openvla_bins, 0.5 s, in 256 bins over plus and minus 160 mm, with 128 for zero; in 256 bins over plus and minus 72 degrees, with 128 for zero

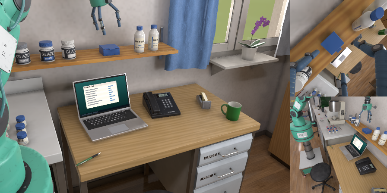R -202 -356 1391, 17 84 52, 88 -37 29, 128. Camera 799, 3 -90 -44

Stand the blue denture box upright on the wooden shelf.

done
